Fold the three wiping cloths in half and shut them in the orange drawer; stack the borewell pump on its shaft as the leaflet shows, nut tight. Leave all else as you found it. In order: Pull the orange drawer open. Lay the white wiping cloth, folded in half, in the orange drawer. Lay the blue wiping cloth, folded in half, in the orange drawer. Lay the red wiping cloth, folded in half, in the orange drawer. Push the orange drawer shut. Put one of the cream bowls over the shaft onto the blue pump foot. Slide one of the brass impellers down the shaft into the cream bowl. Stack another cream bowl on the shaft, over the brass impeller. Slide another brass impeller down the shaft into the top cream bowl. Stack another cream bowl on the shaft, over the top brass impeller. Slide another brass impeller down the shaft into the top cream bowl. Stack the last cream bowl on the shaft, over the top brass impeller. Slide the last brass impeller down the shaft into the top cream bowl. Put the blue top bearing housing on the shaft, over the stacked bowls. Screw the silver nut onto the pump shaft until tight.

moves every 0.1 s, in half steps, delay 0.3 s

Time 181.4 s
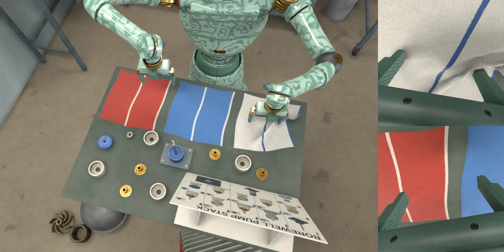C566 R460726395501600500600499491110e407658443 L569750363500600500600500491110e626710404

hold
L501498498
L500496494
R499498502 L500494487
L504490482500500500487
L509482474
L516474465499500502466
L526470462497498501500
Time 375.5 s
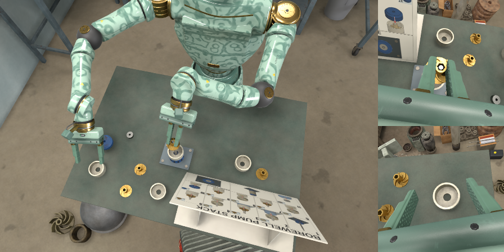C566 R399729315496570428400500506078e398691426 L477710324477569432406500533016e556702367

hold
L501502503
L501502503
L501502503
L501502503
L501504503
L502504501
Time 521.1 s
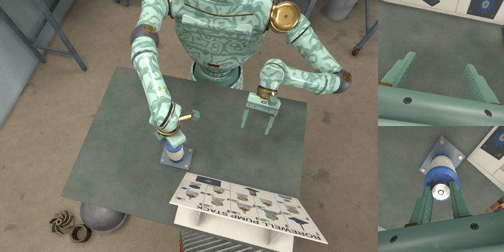C566 R476709325500600500555500416027e459661395 L552727343477570432405499532078e632713387

R499500502499592502500
R499500502499590502500
R499500502499590502500
R499500502501590503500
R499500502502590501500
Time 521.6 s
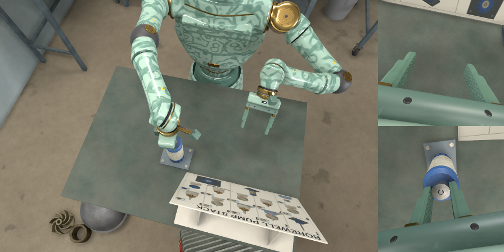C566 R476709325500600500478500402027e459661395 L552727343477570432405499532078e632713387

R499500502500592500500
R499500502499590502500
R499500502499590502500
R499500502499590502500
R499500502501590503500
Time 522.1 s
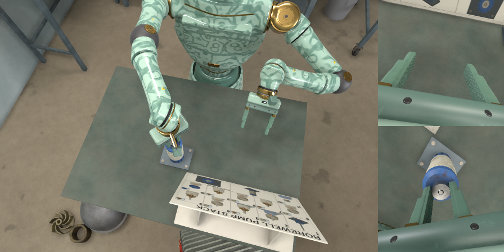C566 R476709325500600500411500454027e459661395 L552727343477570432405499532078e632713387

R499500502501592503500
R499500502501592503500
R499500502499592502500
R499500502499590502500
R497500501502590501500
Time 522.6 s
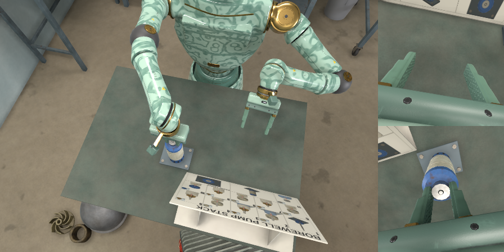C566 R477709325500600500408500538027e459661395 L552727343477570432405499532078e632713387

R497500501502592501500
R499500502501592503500e505496504
R499500502501590503500
R499500502501590503500
R497500501502592501500
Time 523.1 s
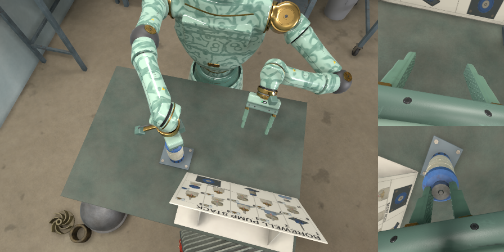C566 R477709325501600500470500595027e459661395 L552727343477570432405499532078e632713387

R499500502500590500500
R499500502499590502500
R499500502502590501500
R499500502502592501500
R499500502500588500500
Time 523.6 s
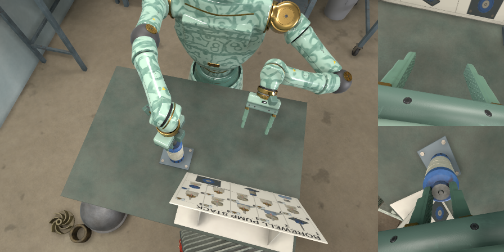C566 R477709325500600500553500585027e459661395 L552727343477570432405499532078e632713387

R499500504499572502500
R499500504501550503500
R499500502502528501500
hold
hold
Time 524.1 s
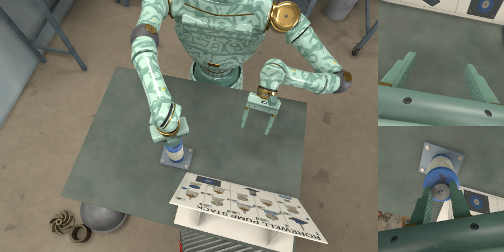C566 R477709325500600500597500524027e459661395 L552727343477570432405499532078e632713387

R499500502500500500517
hold
hold
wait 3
R499498502500496500500
R499498502500478500500
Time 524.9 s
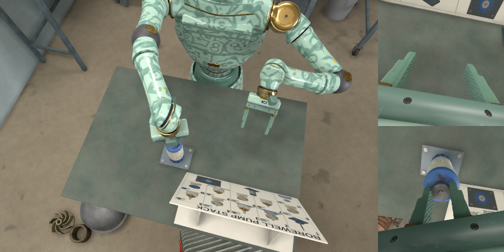C566 R477709325500600500599500515027e460661395 L552727343477570432405499532078e632713387

R499498502498456499500
R501498503498432499500
R501496503501412498500
R500498500501404498500
R500500500500402500500
